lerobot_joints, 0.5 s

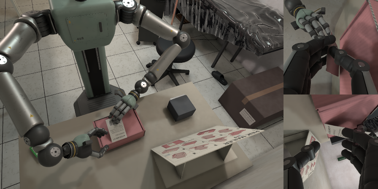R joints 104 26 -134 60 -5 68 -1, 670 -92 140, -18 76 -63, -97 -2 25, 40, tips 0 -29 145, 23 28 146, 0 28 146, -23 27 146. L joints 74 49 -113 113 26 -5 77, 576 -12 129, 54 -84 -8, -19 -2 -98, 0, tips 0 5 144, 23 -1 144, 0 -8 147, -23 -5 146. Torso joints 656. Base. Camera 970 -94 898, -51 28 -81, 39 92 7
{"right_j1.pos": 103.8, "right_j2.pos": 25.9, "right_j3.pos": -133.8, "right_j4.pos": 60.3, "right_j5.pos": -5.1, "right_j6.pos": 67.8, "right_j7.pos": -1.5, "right_grip.pos": 32, "right_thumb_x.pos": 0.0, "right_thumb_y.pos": -29.4, "right_thumb_z.pos": 144.7, "right_index_x.pos": 23.0, "right_index_y.pos": 28.2, "right_index_z.pos": 146.2, "right_middle_x.pos": 0.0, "right_middle_y.pos": 28.2, "right_middle_z.pos": 146.0, "right_ring_x.pos": -23.0, "right_ring_y.pos": 27.4, "right_ring_z.pos": 146.2, "left_j1.pos": 74.3, "left_j2.pos": 48.6, "left_j3.pos": -113.1, "left_j4.pos": 113.0, "left_j5.pos": 26.2, "left_j6.pos": -4.9, "left_j7.pos": 77.4, "left_grip.pos": 0, "left_thumb_x.pos": 0.0, "left_thumb_y.pos": 5.1, "left_thumb_z.pos": 144.0, "left_index_x.pos": 23.0, "left_index_y.pos": -1.0, "left_index_z.pos": 144.2, "left_middle_x.pos": 0.0, "left_middle_y.pos": -7.9, "left_middle_z.pos": 147.2, "left_ring_x.pos": -23.0, "left_ring_y.pos": -5.0, "left_ring_z.pos": 146.0, "t1.pos": 655.9, "forward.pos": 0.0, "left.pos": 0.0, "turn_left.pos": 0.0}

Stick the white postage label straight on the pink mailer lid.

{"right_j1.pos": 103.8, "right_j2.pos": 26.0, "right_j3.pos": -133.8, "right_j4.pos": 60.3, "right_j5.pos": -5.1, "right_j6.pos": 67.8, "right_j7.pos": -1.5, "right_grip.pos": 32, "right_thumb_x.pos": 0.0, "right_thumb_y.pos": -29.2, "right_thumb_z.pos": 144.6, "right_index_x.pos": 23.0, "right_index_y.pos": 28.3, "right_index_z.pos": 146.2, "right_middle_x.pos": 0.0, "right_middle_y.pos": 28.3, "right_middle_z.pos": 146.0, "right_ring_x.pos": -23.0, "right_ring_y.pos": 28.0, "right_ring_z.pos": 146.6, "left_j1.pos": 80.8, "left_j2.pos": 49.9, "left_j3.pos": -111.1, "left_j4.pos": 114.9, "left_j5.pos": 10.3, "left_j6.pos": -6.8, "left_j7.pos": 100.5, "left_grip.pos": 0, "left_thumb_x.pos": 0.0, "left_thumb_y.pos": -2.9, "left_thumb_z.pos": 139.9, "left_index_x.pos": 23.0, "left_index_y.pos": -1.3, "left_index_z.pos": 144.3, "left_middle_x.pos": 0.0, "left_middle_y.pos": 7.2, "left_middle_z.pos": 140.2, "left_ring_x.pos": -23.0, "left_ring_y.pos": -3.8, "left_ring_z.pos": 145.6, "t1.pos": 656.1, "forward.pos": 0.0, "left.pos": -0.1, "turn_left.pos": 0.0}
